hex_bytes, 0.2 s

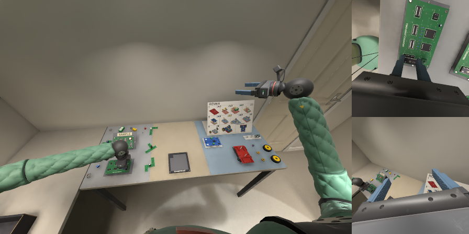R 362 308 574, -66 34 67, 72 1 70, 110. L -349 783 376, -15 99 -1, -8 0 100, 31. Base. Camera 840, 0 67 74, 100 0 0

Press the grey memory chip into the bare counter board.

8008008008008008000007F87EB8528047F57E8FFF800800800
